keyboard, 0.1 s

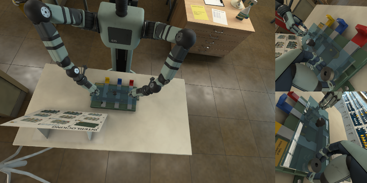R -185 855 368, -1 100 0, 87 0 -50, 34, tips 13 16 104, 20 62 105, 6 63 105, -9 33 55. L 95 855 353, -1 100 0, 100 1 -1, 35, tips 13 -16 104, 20 -63 105, 5 -63 105, -9 -34 55. Base. Camera 923, 12 91 41, 99 -13 0

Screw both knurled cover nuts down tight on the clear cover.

R> q12 L> q12
